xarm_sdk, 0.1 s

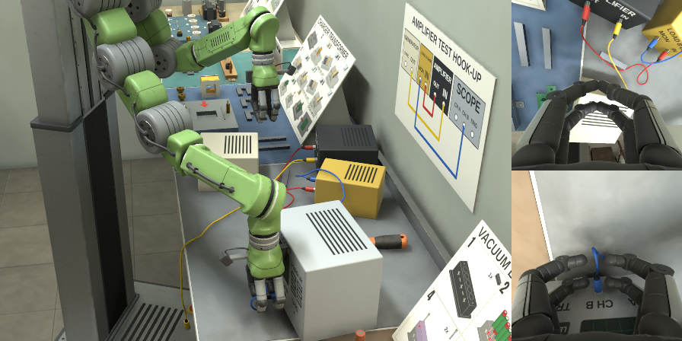R 523 -468 32, 2 2 -100, -45 89 0, 22, tips 18 -20 131, 18 19 130, -18 19 131, -18 -19 130. L 374 139 156, 9 -15 -98, 52 -84 18, 0, tips 18 7 143, 18 -4 143, -18 -5 143, -18 6 143. Base. Camera 807 -1637 1014, -22 84 -49, 97 25 0
right.set_servo_cartesian([523.4, -468.4, 32.2, 179.8, 1.4, -153.0])
right.set_gripper_position(150)
right.move_thumb(18.3, -19.6, 130.7)
right.move_index(18.4, 18.6, 130.4)
right.move_middle(-18.4, 18.5, 130.6)
right.move_ring(-18.4, -18.8, 130.5)
left.set_servo_cartesian([374.0, 138.8, 155.9, 169.8, 0.0, 31.9])
left.set_gripper_position(0)
left.move_thumb(18.5, 7.5, 142.7)
left.move_index(18.4, -4.1, 143.5)
left.move_middle(-18.4, -5.3, 142.6)
left.move_ring(-18.4, 6.2, 142.8)
base.move(0.0, 0.0, 0.0)

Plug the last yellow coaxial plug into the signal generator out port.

right.set_servo_cartesian([523.4, -468.4, 32.1, 179.7, 1.5, -153.0])
right.set_gripper_position(166)
right.move_thumb(18.3, -20.8, 130.9)
right.move_index(18.4, 21.1, 130.4)
right.move_middle(-18.4, 20.2, 130.3)
right.move_ring(-18.4, -20.3, 130.3)
left.set_servo_cartesian([374.1, 138.8, 155.8, 169.7, 0.0, 31.9])
left.set_gripper_position(24)
left.move_thumb(18.5, 11.5, 143.6)
left.move_index(18.4, -7.8, 145.3)
left.move_middle(-18.4, -8.6, 144.4)
left.move_ring(-18.4, 9.8, 144.6)
